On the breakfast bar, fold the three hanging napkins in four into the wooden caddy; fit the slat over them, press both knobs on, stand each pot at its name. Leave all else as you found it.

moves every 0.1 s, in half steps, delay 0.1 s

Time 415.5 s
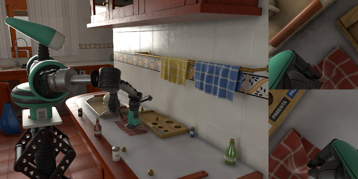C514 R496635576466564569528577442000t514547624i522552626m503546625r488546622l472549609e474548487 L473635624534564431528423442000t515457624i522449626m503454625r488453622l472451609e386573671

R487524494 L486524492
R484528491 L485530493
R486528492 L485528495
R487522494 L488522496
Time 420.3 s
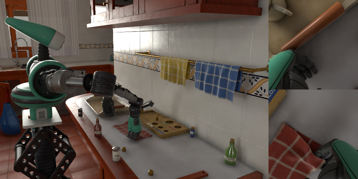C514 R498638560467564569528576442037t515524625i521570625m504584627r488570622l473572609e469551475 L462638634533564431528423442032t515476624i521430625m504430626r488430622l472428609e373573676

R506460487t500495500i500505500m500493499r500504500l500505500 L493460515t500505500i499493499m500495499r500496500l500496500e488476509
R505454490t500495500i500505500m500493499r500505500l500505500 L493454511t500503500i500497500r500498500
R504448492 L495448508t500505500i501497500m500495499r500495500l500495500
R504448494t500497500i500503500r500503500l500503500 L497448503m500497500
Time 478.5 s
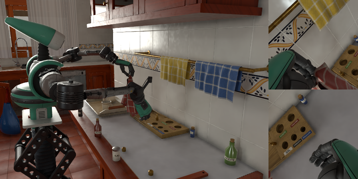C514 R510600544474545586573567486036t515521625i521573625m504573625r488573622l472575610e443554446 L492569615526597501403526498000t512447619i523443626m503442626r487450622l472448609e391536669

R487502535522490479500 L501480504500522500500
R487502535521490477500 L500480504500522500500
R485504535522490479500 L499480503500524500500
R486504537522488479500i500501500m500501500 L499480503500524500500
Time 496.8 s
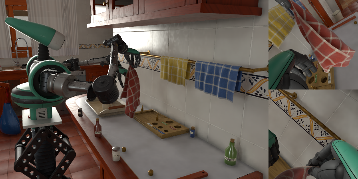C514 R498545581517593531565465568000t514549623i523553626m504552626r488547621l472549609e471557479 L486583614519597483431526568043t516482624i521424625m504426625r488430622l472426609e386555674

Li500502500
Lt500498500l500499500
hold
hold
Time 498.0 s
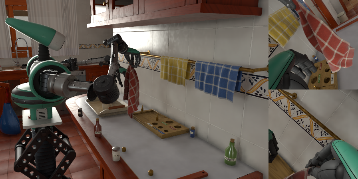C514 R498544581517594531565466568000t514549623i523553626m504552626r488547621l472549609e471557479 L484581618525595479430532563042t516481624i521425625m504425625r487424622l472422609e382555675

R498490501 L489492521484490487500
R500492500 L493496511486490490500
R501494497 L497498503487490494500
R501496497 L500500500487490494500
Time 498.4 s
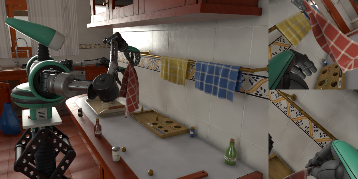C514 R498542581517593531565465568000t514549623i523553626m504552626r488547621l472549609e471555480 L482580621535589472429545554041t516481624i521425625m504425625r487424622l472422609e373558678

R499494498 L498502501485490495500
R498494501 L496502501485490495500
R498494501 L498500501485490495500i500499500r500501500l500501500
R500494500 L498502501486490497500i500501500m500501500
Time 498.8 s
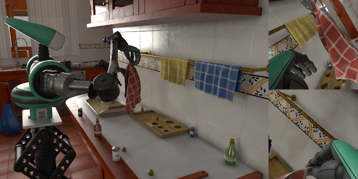C514 R498541581517593531565465568000t514549623i523553626m504552626r488547621l472549609e472555480 L482579621541585466427553544041t516481624i521425625m504425625r487424622l472422609e369560679

L498502501485490499500
R500496500 L498502501483490500500
R500494500 L500504500482490498500i500499500
L498504501482490498500t499499500i501500500
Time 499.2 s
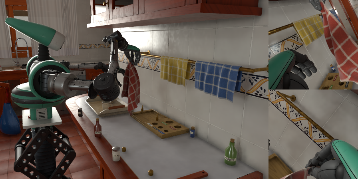C514 R498540581517593531565465568000t514549623i523553626m504552626r488547621l472549609e472555480 L482580621544580459425558532041t516481624i521426625m504426625r487425622l472423609e366561679

R500496500 L498504501483490500500
R498496501 L498504501482490503500i500501500
L499504498481490501500i500499500l500501500
R499496498 L497504499479490501500i500501500
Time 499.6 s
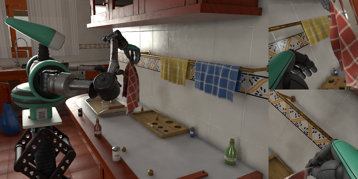C514 R498539581517593531565465568000t514549623i523553626m504552626r488547621l472549609e472554481 L482581621547574453423561519040t515480624i521426625m504426625r487425622l472423609e363562680

R499496498 L498506501480490503500
R500496500 L498506501481492505500
R500496500 L499506498479492506500i500499500r500501500
L499508498477492506500t500499500i499500500m500501500e498488501
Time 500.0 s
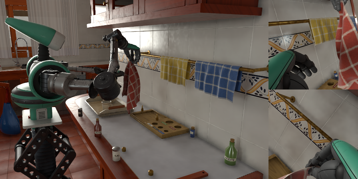C514 R498539581517593531565465568000t514549623i523553626m504552626r488547621l472549609e472554481 L482582620549568445421561504039t515480624i521427625m504426625r487425622l472424609e362562680

R500496500 L499508498477492506500e499478503
L499508498475492507500i500501500e503466503
L497512499476492509500i500499500e507462502
R500496500 L500510500476492509500i500501500e504472500
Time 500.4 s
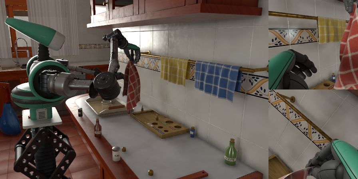C514 R498538581517593531565466568000t514549623i523553626m504552626r488547621l472549609e472554481 L482583620549560437418556489038t515480624i521427625m504427625r487426622l472424609e362558680

L500514500474494510500e504496499
R498496501 L499512498472494510500e502508499
L497516497473494512500i500499500r500501500l500501500e500512500
R500498500 L499516496471496513500i500500501m500501500e500516500
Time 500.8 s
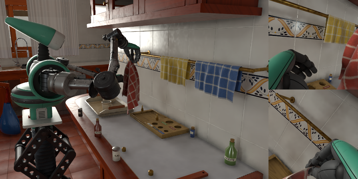C514 R498538581517593531565465568000t514549623i523553626m504552626r488547621l472549609e472553481 L481585619549550429415546475038t515480624i521427625m504427625r487426622l472424609e363555680

L499516498471496513500e500516500
L499518498470496516500i500501500e499522498
L499520496468496516500t500499500i500501499e499524498
L499518496468496516500e501522497
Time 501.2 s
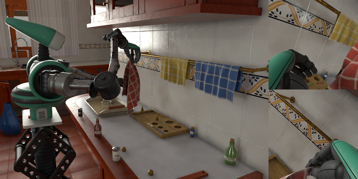C514 R498538581517593531565465568000t514549623i523553626m504552626r488547621l472549609e472554482 L481589618546539420412530464037t515480624i521428626m504428625r487427622l472425609e363559680

R497500499 L499524496468496516500e501526497
L501524497468498518500
L501522497468498518500
L499518496475498514500
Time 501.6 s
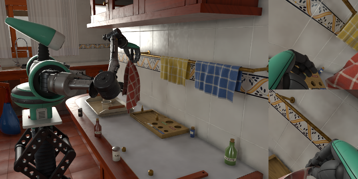C514 R498537581517593531565465568000t514549623i523553626m504552626r488547621l472549609e472553482 L481593617544525414410510457036t515479624i521428625m504428625r487427622l472425609e363564679

L499512496484500508500
hold
L500500500496500501500
hold
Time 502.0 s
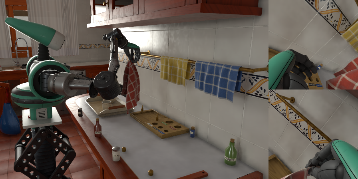C514 R498537581517593531565465568000t514549623i523553626m504552626r488547621l472549609e472553482 L481595616543518412410501456036t515479624i521428625m504428625r487427622l472425609e364566679

L500500500500500500500
hold
hold
hold
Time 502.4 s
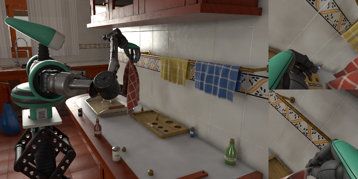C514 R498537581517593531565465568000t514549623i523553626m504552626r488547621l472549609e472553482 L481595616543518412410500456036t515479624i521428625m504428625r487427622l472425609e364566679

hold
hold
hold
hold
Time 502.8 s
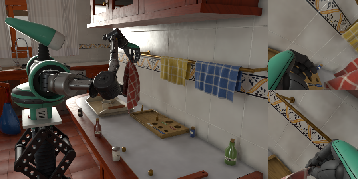C514 R498537581517593531565465568000t514549623i523553626m504552626r488547621l472549609e472553482 L481595616543518412410500456036t515479624i521428625m504428625r487427622l472425609e364566679

hold
hold
hold
hold
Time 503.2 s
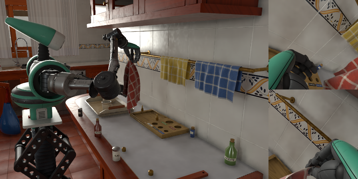C514 R498537581517593531565465568000t514549623i523553626m504552626r488547621l472549609e472553482 L481595616543518412410500456036t515479624i521428625m504428625r487427622l472425609e364566679

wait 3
R500500500500504500500
R500500500500506500500 L500500500
R497500499499510503500 L500502500
R497502499499516503500
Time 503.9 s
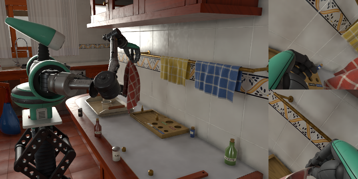C514 R498538581518594530567466566000t514549623i523553626m504552626r488547621l472549609e472553482 L481595616543518412410500456036t515479624i521428625m504428625r487427622l472425609e364566679

R497504497500522504500 L499502498
R495506498500526504500 L501504497498502501500
R495506498500530506500
R495506498500530506500 L501502497499502498500
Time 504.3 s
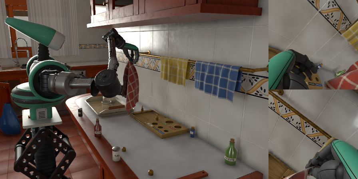C514 R497539580520594527578468554000t514549623i523553627m504552626r488547621l472549609e473552484 L481596616542517411410500457036t515479624i521428625m504428625r487427622l472425609e364566679

R495508498500530506500 L501502497
R496506500500528504500 L501504497
R495506498498528505500 L501504497498500501500
R495506498498530507500
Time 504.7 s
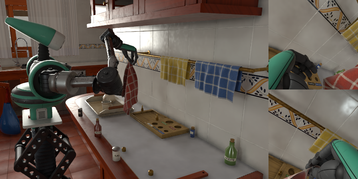C514 R496540580521595523589472536000t514548623i523553627m504552626r488547621l472549609e474550488 L481597616542517411409500458036t515479624i521428625m504428625r487427622l472425609e365565679

R497506497500530506500e504484522 L501504497497502499500
R496506500500530506500e503476518
R495506498500530504500e500466517 L501502497
R495508498498528505500e497466516 L499506498
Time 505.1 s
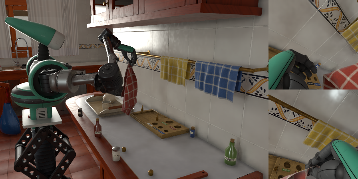C514 R495542579521596519596476516000t514548623i523553627m504552626r488547621l472549609e475546493 L481597615541515410409500458036t515479624i521428625m504428625r487427622l472425609e367565679

R497504497500528506500e496462512 L501502497500502500500
R497506497500530506500e496464512 L501504497498502501500
R495506498500530506500e496466517
R497508497498528507500e494466517 L499506498
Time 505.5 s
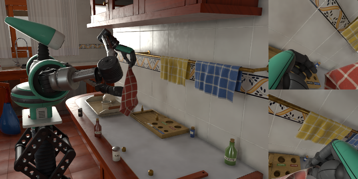C514 R495543578520597515598480495000t514548623i523553627m504552626r488547621l472549609e474539496 L482598615540514410409500459036t515479624i521428625m504428625r487427622l472425609e368564678

R497506497498528507500e488452513 L502504499499502498500
R496504500500528506500e484444508 L501502497
R495506498500530506500e482444509 L501502497
R496506495500530506500e481450513 L499504498498500501500
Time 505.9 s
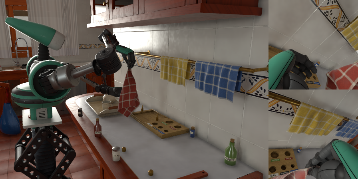C514 R494545578518598511596485475000t514548623i523553627m504552626r488547621l472549609e472529498 L482599614539514409408500460036t515479624i521428625m504428625r487427622l472425609e369565678

R497504497500530506500e480452514 L501502497
R497506499500528506500e478454517 L501504497498502501500
R497506499500528506500e479458518 L501504497
R497504497500530504500e480462520 L502502499
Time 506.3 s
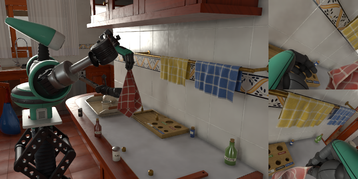C514 R493547577516599507589489455000t514548623i523553627m504552626r488547621l472549609e468519501 L482600614539513409408499461036t515479624i521428625m504428625r487427622l472425609e369565678

R496504495500530504500e481466522 L501504497499502498500
R496504495500528506500e481468522 L501502497
R497506497500528506500e481470522 L501502497
R497508497500530506500e481474524 L501504497498500501500
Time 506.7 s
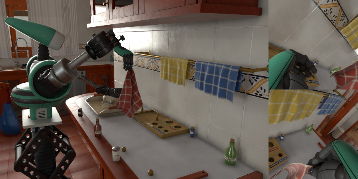C514 R492548576513599504578493438000t514548623i523553627m504552626r488547621l472549609e464512505 L482600613538512408408500462036t515479624i521428625m504428625r487427622l472425609e371565678

R497506497500530506500e482476526 L501504497
R497506497498528507500e481478524 L499504498498502501500
R497506497498528507500e481478524 L499504498
R497506497500530506500e481482524 L501504497
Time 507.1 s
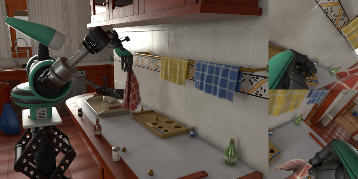C514 R492550576509600501563496423000t514549623i523554627m504552626r488547621l472549609e460507510 L482601613537511408407499463036t515479624i521428625m504428625r487427622l472425609e371565678

R497504497500530506500e481484524 L501502497499500498500
R497506497500528506500e484486525 L501504497
R497506497500528506500e483486523 L502502499497502499500
R497506497500528506500e485488523 L501502497
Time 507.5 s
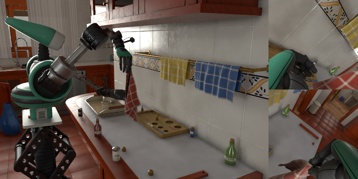C514 R491551575504600500545498411000t514549623i523554627m504551626r488547621l472549609e456503515 L483602612537510408407500463036t515479624i521428625m504428625r487427622l472425609e372566678

R497506497500524504500e488492519 L501502497
R499502498499520503500 L501502497
R499502498501514502500e493496511
R499502498501508502500
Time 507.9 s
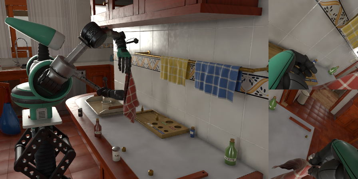C514 R490552575501600500530499405000t514549623i523554627m504551626r488547621l472549609e454502519 L483603612536509407407500464036t515479624i521428625m504428625r487427622l472425609e373566677

hold
hold
hold
hold
